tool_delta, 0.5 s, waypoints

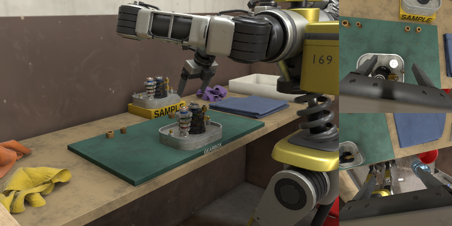R 363 89 1241, 0 100 0, 72 0 70, 110. L 73 248 1126, -28 87 42, 83 0 55, 94. Base. Camera 1228, -1 28 96, 100 3 0

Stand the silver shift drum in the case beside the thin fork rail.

R500500500 L525480405509500484516 B500500500
